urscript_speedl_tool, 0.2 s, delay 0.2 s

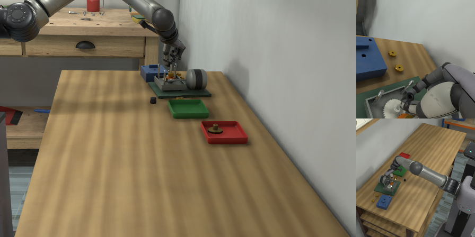R -11 449 1808, -20 96 21, 70 -1 72, 2, tips 13 29 105, 13 50 106, 6 38 53, -8 36 47. Base. Camera 549, 1 34 94, 100 -4 0

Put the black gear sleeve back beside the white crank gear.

speedl(in_tool([-0.017, -0.003, 0.046, 0.00, 0.00, 0.00]), a=5)
rq_move(255)
set_thumb([0.000, 0.000, 0.000])
set_index([0.000, 0.000, 0.000])
set_middle([0.000, 0.000, 0.000])
set_ring([0.000, 0.000, 0.000])
set_base([0.000, 0.000, 0.00])
